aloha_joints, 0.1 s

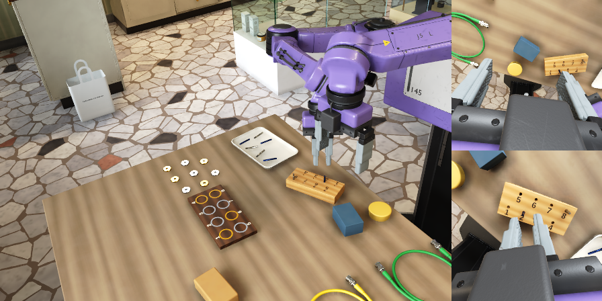R joints 95 41 94 112 60 100 172, 476 -71 95, 16 18 -97, 74 -67 0, 20. L joints 140 1 36 62 9 -103 63, 568 69 236, 0 0 -100, 0 -100 0, 94. Torso joints 623. Camera 1116 541 778, -41 -70 -59, -81 57 -10
[2.445, 0.012, 0.635, 1.075, 0.158, -1.793, 1.104, 1.00, 1.658, 0.716, 1.645, 1.947, 1.054, 1.738, 3.008, 0.21, 0.623]

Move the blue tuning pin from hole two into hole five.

[2.446, 0.012, 0.635, 1.076, 0.159, -1.793, 1.104, 1.00, 1.585, 0.682, 1.652, 1.939, 0.995, 1.697, 3.019, 0.21, 0.624]
